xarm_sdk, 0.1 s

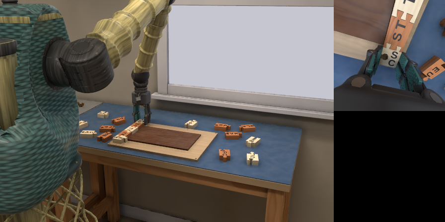R 761 -102 40, 0 0 -100, 10 99 0, 43. Base. Camera -841 -752 678, 90 29 -33, 30 -95 -1
arm.set_servo_cartesian([760.6, -102.5, 39.7, -179.8, 0.0, 174.2])
arm.set_gripper_position(325)
base.move(0.0, 0.0, 0.0)

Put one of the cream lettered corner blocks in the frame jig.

arm.set_servo_cartesian([760.8, -102.7, 38.4, -179.7, 0.0, 174.2])
arm.set_gripper_position(418)
